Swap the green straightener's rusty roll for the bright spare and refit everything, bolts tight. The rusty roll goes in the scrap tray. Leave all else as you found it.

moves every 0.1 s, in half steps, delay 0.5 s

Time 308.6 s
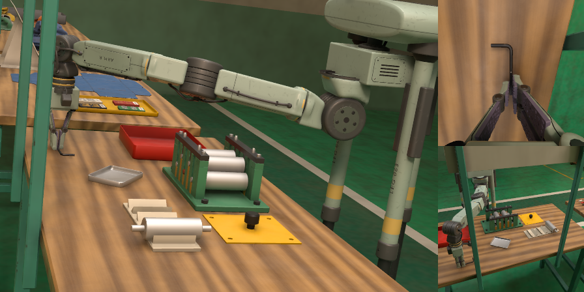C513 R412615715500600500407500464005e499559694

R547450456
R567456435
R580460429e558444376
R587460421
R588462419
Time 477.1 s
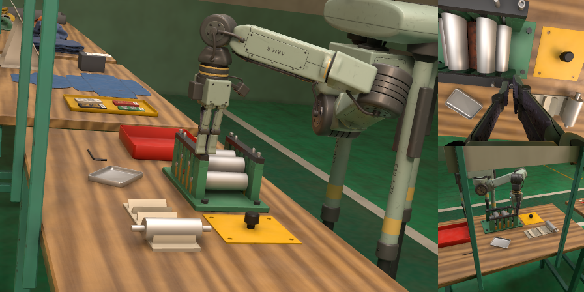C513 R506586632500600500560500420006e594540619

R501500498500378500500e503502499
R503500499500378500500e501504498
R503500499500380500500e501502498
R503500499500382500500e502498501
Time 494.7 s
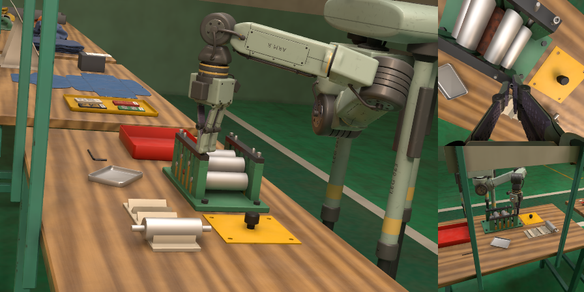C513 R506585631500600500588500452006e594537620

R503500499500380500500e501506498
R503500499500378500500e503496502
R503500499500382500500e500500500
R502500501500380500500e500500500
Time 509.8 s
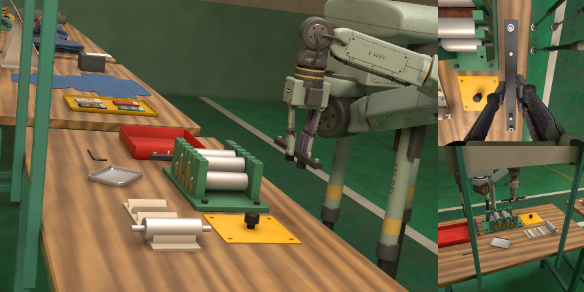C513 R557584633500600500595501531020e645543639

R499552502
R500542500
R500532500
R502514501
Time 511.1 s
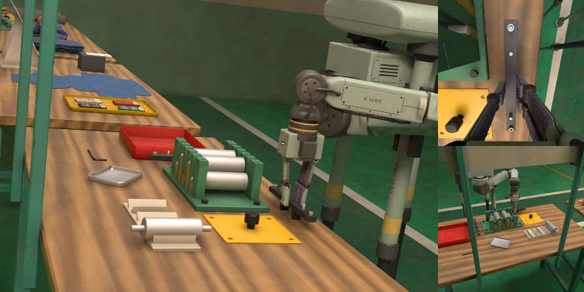C513 R557609632500600499595500531020e647555637

hold
hold
R500476500
R500452500
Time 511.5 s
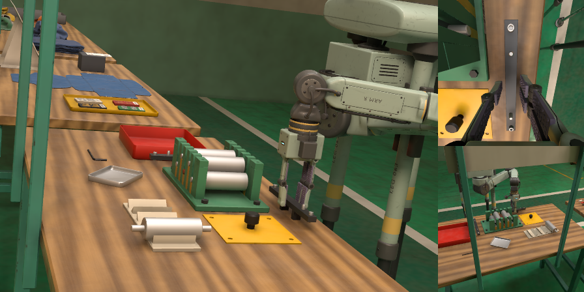C513 R557609632500600499595500531034e647555637

R497434501
R496432502500496500519
R492434505501492498500
R487444511501488498500
R481458517500480500500
R473468521500472500500
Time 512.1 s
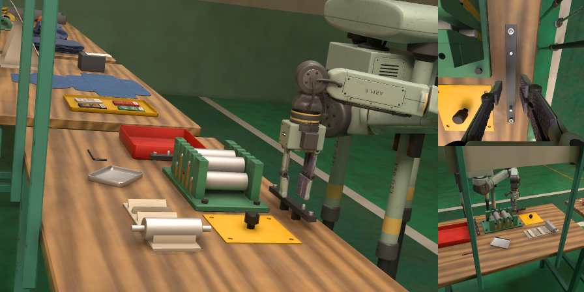C513 R557601632500600499595501531034e647551638

R453476535500454500500e455460485
R431480550500432500500e432468466
R417486562502418501500e409484450
R408490569501410503500e395484449
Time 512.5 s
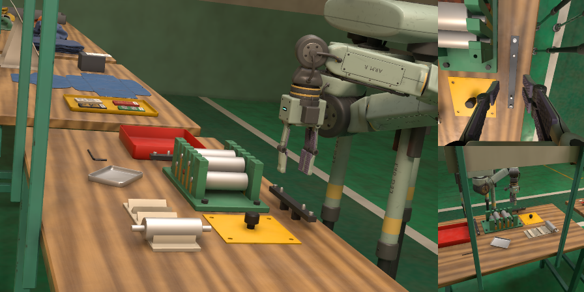C513 R554589634500600499592500539053e643543638

R408494569499408502500e384490452
R407496570499406502500e373500455
R408496569502408501500e372502465
R414498565502414501500e379502477
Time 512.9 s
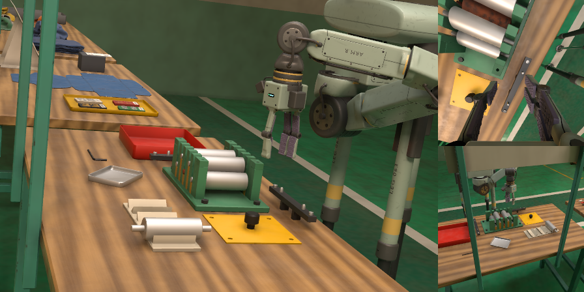C513 R541584644500600500566500575053e630536632

R435512550499434502500e405512483
R457530533499456502500e436524485
R479548516501476503500e468530488
R493558503
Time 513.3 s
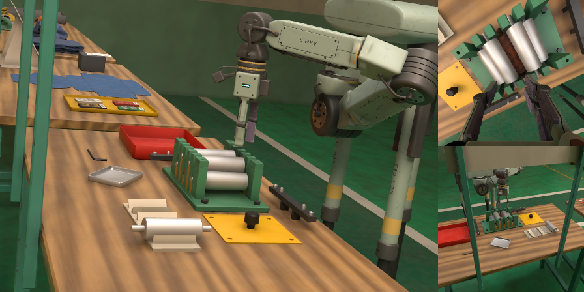C513 R522583659501600500506500600053e603534623

R501552498
R501540498
R500520500
R500506500500500500460
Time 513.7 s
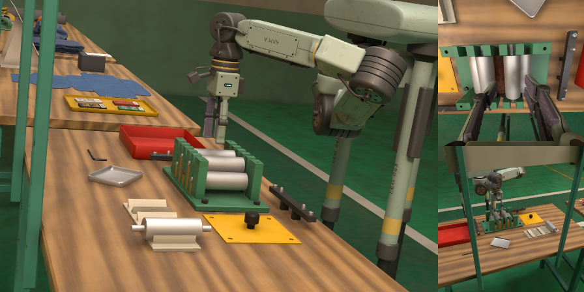C513 R512589667501600499470501595053e588538620

R500500500500500500460
R500500500500500500460
R500500500500500500460
R500500500500500500460
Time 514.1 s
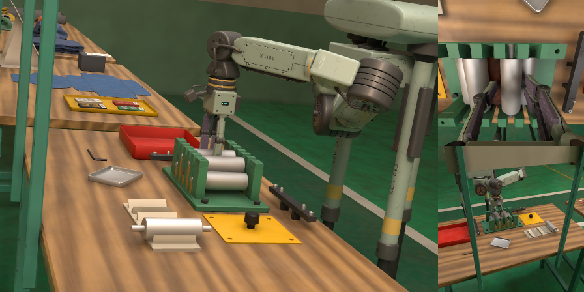C513 R512597666500600500470500595053e588541618

hold
hold
hold
hold
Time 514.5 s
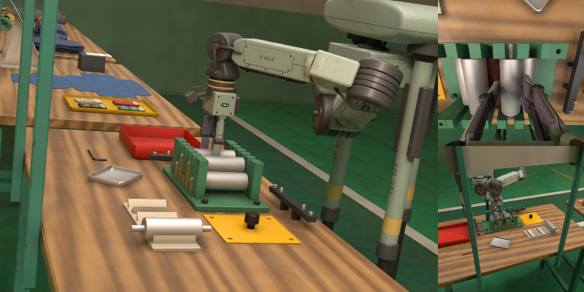C513 R512597666500600500470500595039e588541618

hold
R500478500
R500456500
R500438500
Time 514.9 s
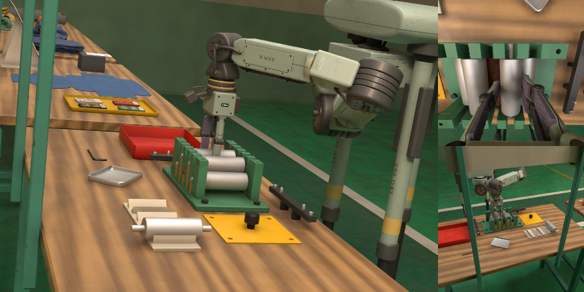C513 R512597666500600500470500595039e588541618

R500432500
R499440497
R495454492
R486466468
R473474444
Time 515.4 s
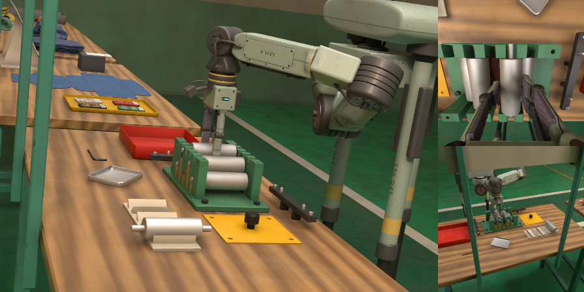C513 R512591666500600500470500595039e588539619

R463484422500498500500
R456492409
R457494404
R457494407499498502500
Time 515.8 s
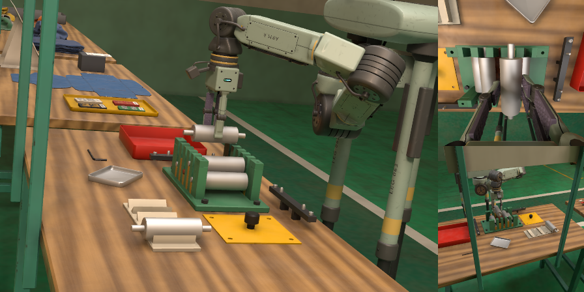C513 R510581664500600500470500595039e588536621

R455494408
R455496408
R454496405499498502500
R456498406
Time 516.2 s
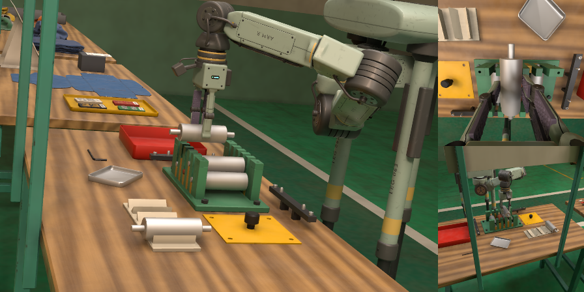C513 R502580645500600500469500595039e586538620

R458510410497498501500
R460528418
R466548428
R473560447
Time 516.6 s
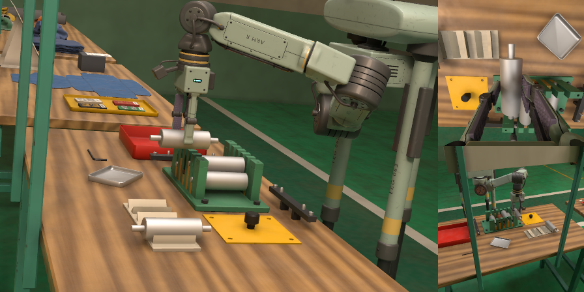C513 R492581626500600501468499595039e580541619

R485560470499500502500
R494556487
R498548496
R500538500
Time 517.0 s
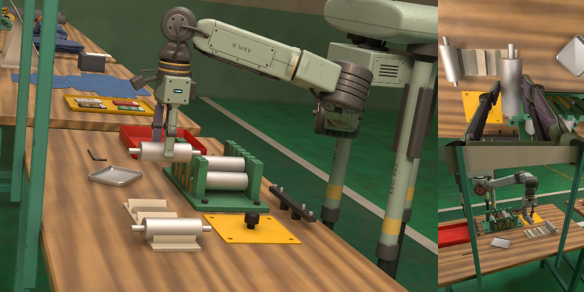C513 R484588608501600500467500594039e572546619

R502520501
hold
hold
hold
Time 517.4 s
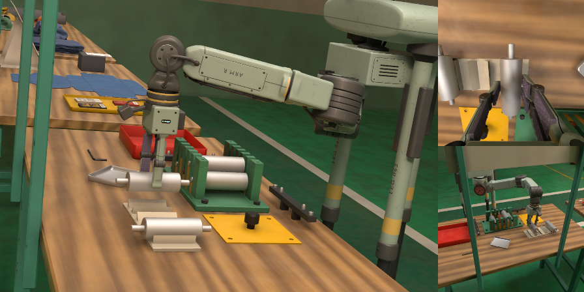C513 R482601604500600500467500594039e571552617

hold
hold
hold
hold
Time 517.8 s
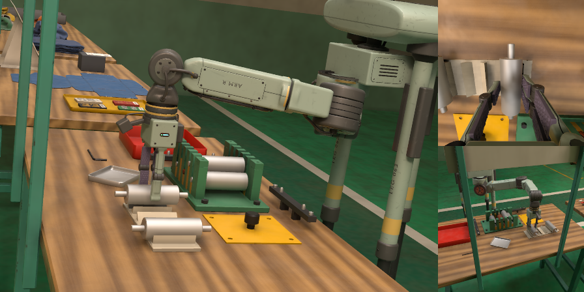C513 R482605604500600500467500594039e571554616

R499490502
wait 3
R502500501
R500508500
R500512500500502500500
R499508502
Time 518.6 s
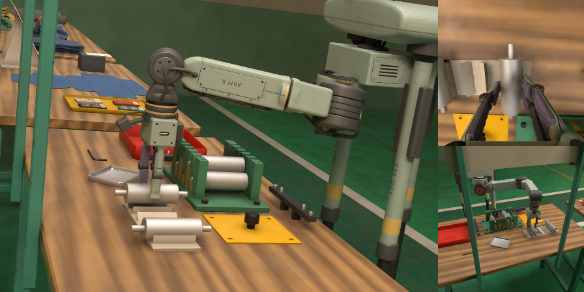C513 R482604604500600500467500594039e571554617

R501502503
R500502500500500500514
hold
R502498501
hold
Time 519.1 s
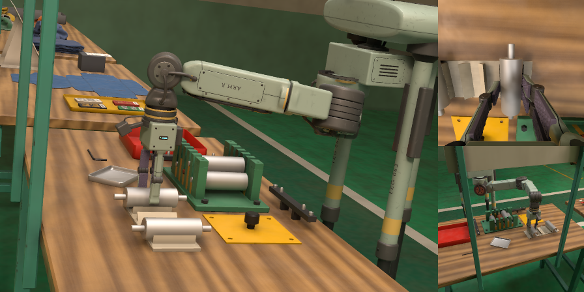C513 R482608604500600500467500595039e571556616

hold
hold
hold
hold
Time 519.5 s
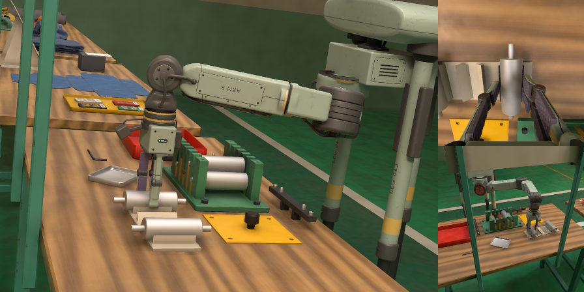C513 R482608604500600500467500595049e571556616

R498502499
hold
R500502500
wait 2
R500480500
R500460500
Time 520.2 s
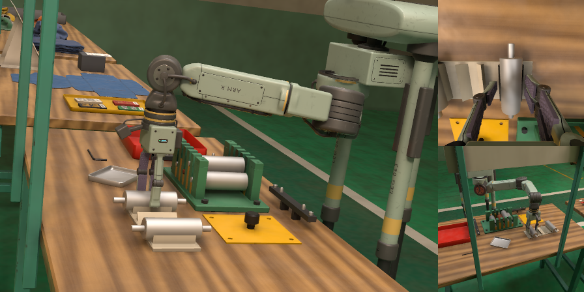C513 R482608604500600500467500595053e571556616

R501454503
R504458505
R516454521
R529446541
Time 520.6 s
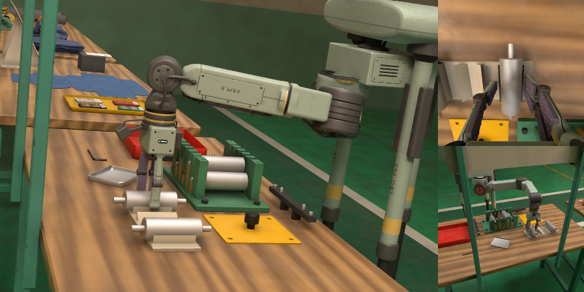C513 R482607604500600500467500595053e571555616

R545442562
R557446576500502500500e551474500
R564458585
R566470588
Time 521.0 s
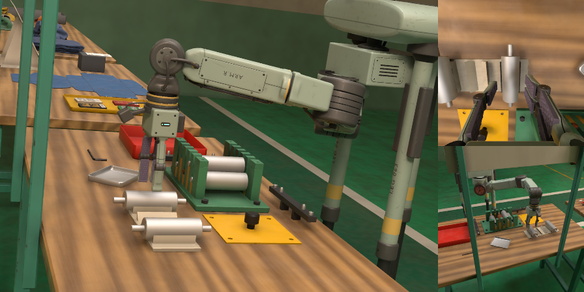C513 R483597606500600500467500595053e572550617

R569480595
R569488595502502497500
R569492592
R564496587
